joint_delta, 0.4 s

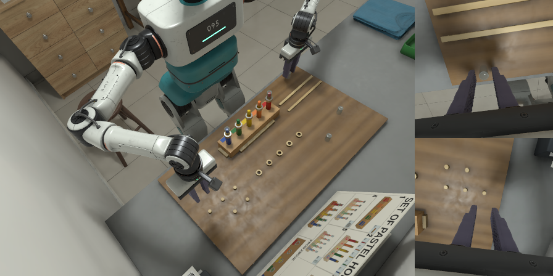R joints 97 58 -88 89 -86 99 -153, 493 -359 175, 0 0 -100, 6 -100 0, 28. L joints 84 74 -96 139 85 -85 68, 268 270 52, -10 -1 -99, 6 -100 0, 32. Torso joints 338. Base. Camera 809 -448 970, -48 24 -84, 62 77 -14

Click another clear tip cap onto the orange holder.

L490499494499485508501478 B500500500
